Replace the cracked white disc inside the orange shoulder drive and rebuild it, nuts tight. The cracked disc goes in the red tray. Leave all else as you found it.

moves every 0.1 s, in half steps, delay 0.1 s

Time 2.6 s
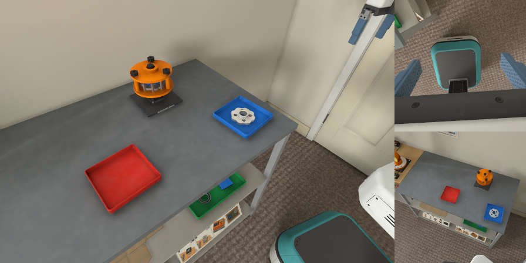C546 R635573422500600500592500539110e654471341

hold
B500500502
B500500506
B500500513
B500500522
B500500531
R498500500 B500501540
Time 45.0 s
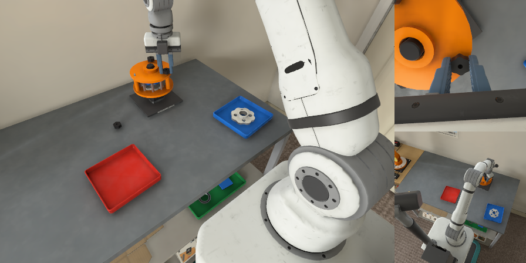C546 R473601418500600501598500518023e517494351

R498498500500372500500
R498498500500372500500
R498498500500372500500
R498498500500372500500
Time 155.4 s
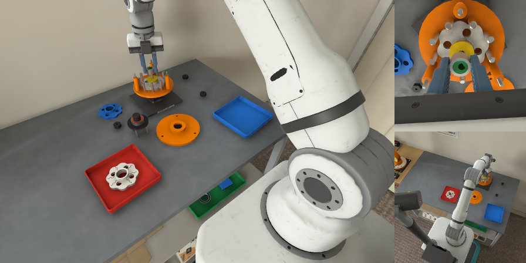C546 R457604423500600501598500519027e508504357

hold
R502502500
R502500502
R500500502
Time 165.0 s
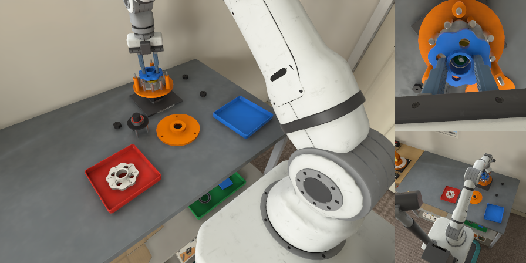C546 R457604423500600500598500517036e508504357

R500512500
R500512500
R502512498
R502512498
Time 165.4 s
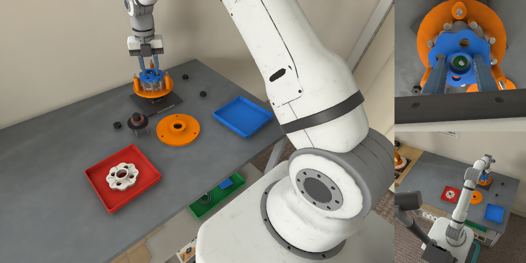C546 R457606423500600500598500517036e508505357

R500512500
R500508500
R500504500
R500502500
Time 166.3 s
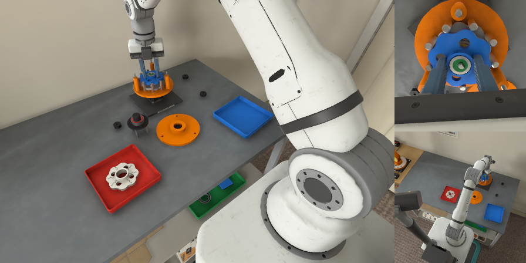C546 R457608423500600500598500517036e507506358

hold
R500498500
R500478500
R500456500500500500489
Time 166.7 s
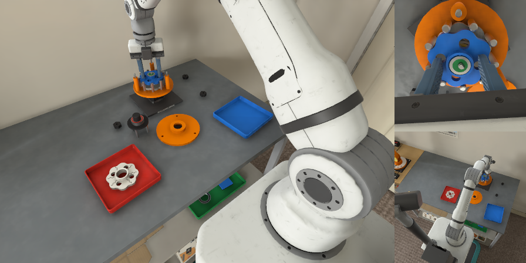C546 R457608423500600500598500517049e507506358

R500438498
R500440492
R494456470500504500500
R490478441500510500500
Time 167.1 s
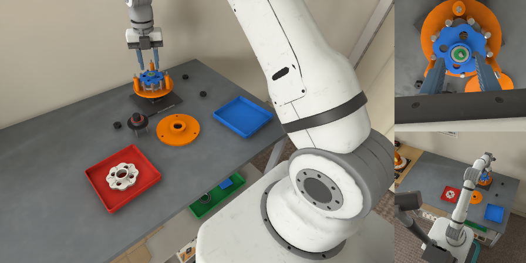C546 R457597423500600501599500517038e510500354

R486492405500520500500
R483500382500526500500
R479510369500532500500
R480524367498534500500
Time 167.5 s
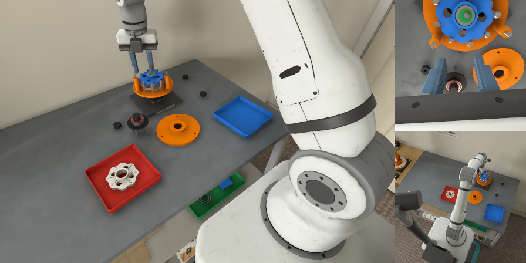C546 R454596403500600501600500503038e510491341

R483544380498532500500
R487560401498526500500
R491564437500520500500
R495558468500512500500
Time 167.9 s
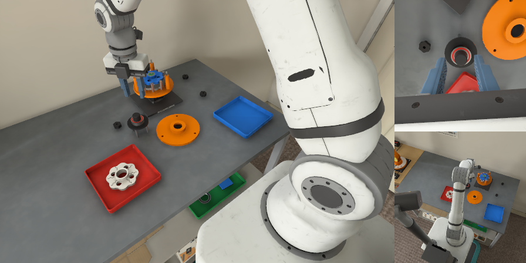C546 R451603382500600501599500484038e508488335

R498536489500506502500
hold
hold
hold
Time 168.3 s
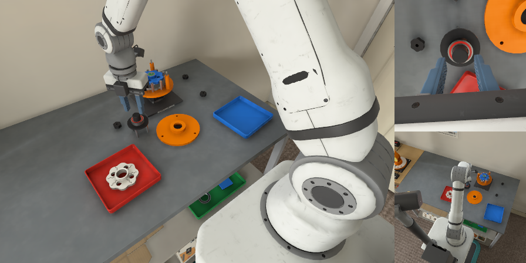C546 R451612378500600501598500478038e505490335

hold
R500500500
R500502500
R500516500
R500528500
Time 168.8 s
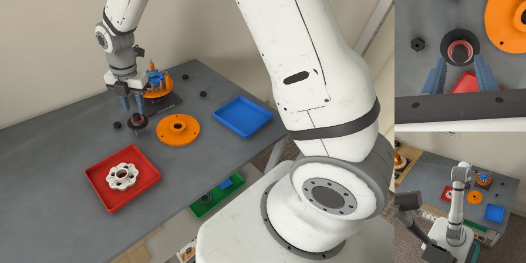C546 R451612378500600500598500478038e505490335

R500534500
R500532500
R500524500
R500518500
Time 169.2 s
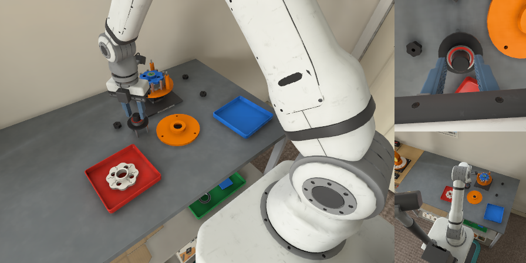C546 R451619378500600500598500478038e502494337

R500510500
hold
hold
R500498498500500500477
hold
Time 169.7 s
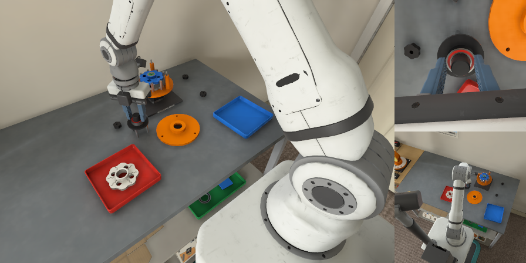C546 R451620378500600500598500478038e502494338

R500500500
hold
hold
hold
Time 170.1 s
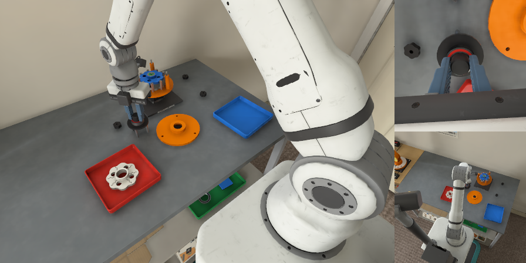C546 R451620378500600500598500478024e501494338

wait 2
R500478500
R500454500
R500418500500500500500
R500392500
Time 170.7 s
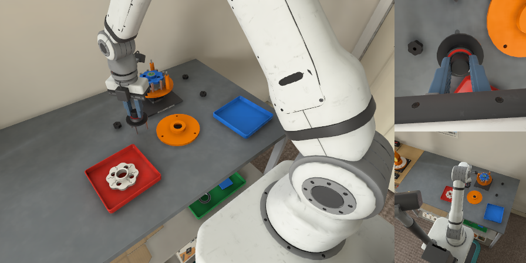C546 R451614378500600500598500478024e503492336

R499372504
R502364509
R505366524
R507372544
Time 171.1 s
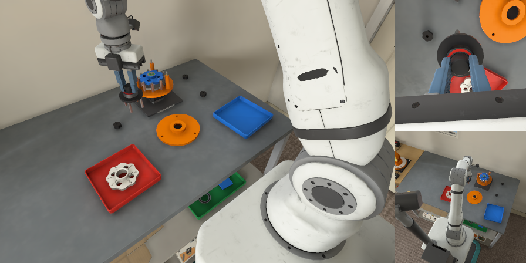C546 R451586380500600500598500478024e514482328

R511390574
R515412599
R519442621
R521466629
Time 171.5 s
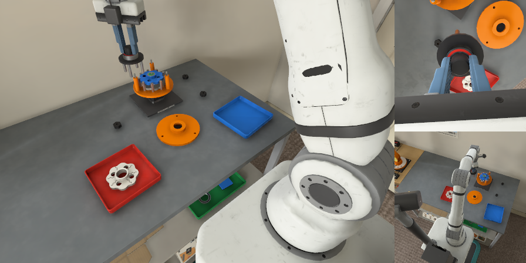C546 R454567398500600500598500478024e516484334

R520490627
R518510614
R515540583
R509566551
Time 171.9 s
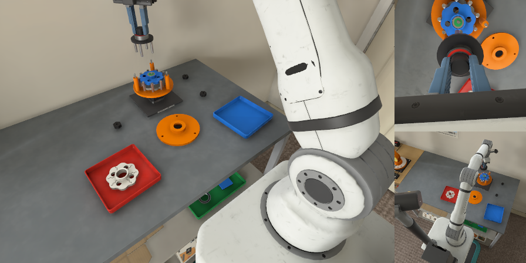C546 R457569421500600500598500478024e514494349

R504588521
R501598504
R500586498
R500560498
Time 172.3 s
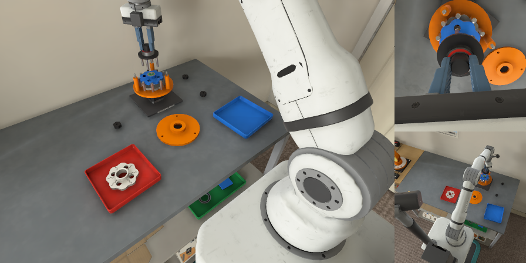C546 R458587424500600500598500478024e511499353

R500528498
R500510498
hold
hold
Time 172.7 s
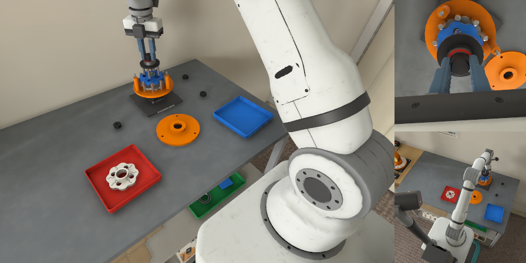C546 R458591424500600500598500478024e511500354

R500500500
R502502500
R502504500
R502504500
R500504498
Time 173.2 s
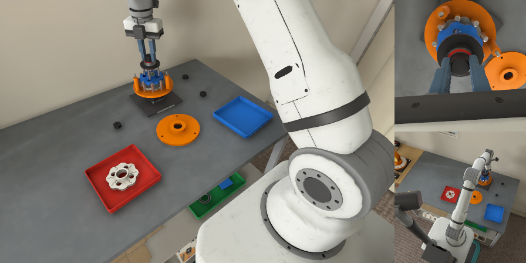C546 R458592424500600500598500478024e510500354

R500504498
R500506498
R500508500
R500510500
